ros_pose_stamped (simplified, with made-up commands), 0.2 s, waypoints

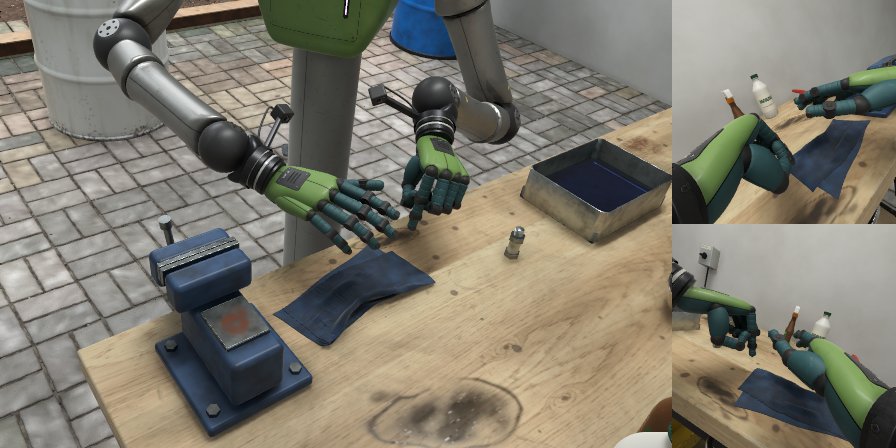R 542 222 967, -12 65 -75, 39 72 56, 35, tips 70 86 87, 24 137 103, 4 135 117, -17 117 117, -35 83 106. L 493 300 972, 56 -6 -83, -75 -46 -48, 0, tips 27 -46 81, 17 -49 125, 6 -43 75, -10 -40 66, -23 -39 59. Camera 1224 361 1518, -77 -19 -62, -30 95 9
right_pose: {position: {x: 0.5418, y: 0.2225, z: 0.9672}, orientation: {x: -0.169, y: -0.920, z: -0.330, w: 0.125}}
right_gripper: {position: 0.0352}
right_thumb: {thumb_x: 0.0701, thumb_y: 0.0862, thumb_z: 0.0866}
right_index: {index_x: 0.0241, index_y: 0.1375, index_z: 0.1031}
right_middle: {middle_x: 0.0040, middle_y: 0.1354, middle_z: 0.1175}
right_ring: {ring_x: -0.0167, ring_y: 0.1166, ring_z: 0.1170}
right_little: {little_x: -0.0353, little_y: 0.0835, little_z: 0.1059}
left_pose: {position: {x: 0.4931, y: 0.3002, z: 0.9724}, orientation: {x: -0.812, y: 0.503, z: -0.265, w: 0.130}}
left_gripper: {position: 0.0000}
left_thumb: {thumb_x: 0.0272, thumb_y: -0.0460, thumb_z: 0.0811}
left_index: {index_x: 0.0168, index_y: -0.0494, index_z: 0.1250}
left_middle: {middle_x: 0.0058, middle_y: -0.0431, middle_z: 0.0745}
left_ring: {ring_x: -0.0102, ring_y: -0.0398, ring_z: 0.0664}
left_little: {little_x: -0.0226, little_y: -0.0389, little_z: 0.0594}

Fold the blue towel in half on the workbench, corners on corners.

right_pose: {position: {x: 0.5417, y: 0.2225, z: 0.9672}, orientation: {x: -0.169, y: -0.920, z: -0.330, w: 0.125}}
right_gripper: {position: 0.0267}
right_thumb: {thumb_x: 0.0591, thumb_y: 0.1032, thumb_z: 0.0737}
right_index: {index_x: 0.0261, index_y: 0.1415, index_z: 0.0991}
right_middle: {middle_x: 0.0039, middle_y: 0.1464, middle_z: 0.1094}
right_ring: {ring_x: -0.0167, ring_y: 0.1336, ring_z: 0.1080}
right_little: {little_x: -0.0423, little_y: 0.1165, little_z: 0.0909}
left_thumb: {thumb_x: 0.0262, thumb_y: -0.0440, thumb_z: 0.0801}
left_index: {index_x: 0.0145, index_y: -0.0485, index_z: 0.1246}
left_middle: {middle_x: 0.0059, middle_y: -0.0431, middle_z: 0.0744}
left_ring: {ring_x: -0.0102, ring_y: -0.0398, ring_z: 0.0663}
left_little: {little_x: -0.0228, little_y: -0.0389, little_z: 0.0597}
